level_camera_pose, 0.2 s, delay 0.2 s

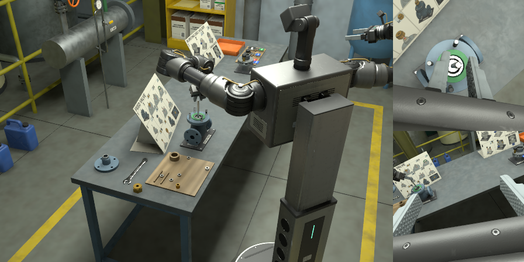R 750 725 1936, -79 29 54, 57 4 82, 110. L 3 1065 1918, -17 83 52, 95 0 31, 24. Base. Camera 2118, 0 55 83, 100 0 0
R687681734421529554557504582110 L501766730483583552595500531024 B500500500

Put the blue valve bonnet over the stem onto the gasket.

L489760717480584551593500537031
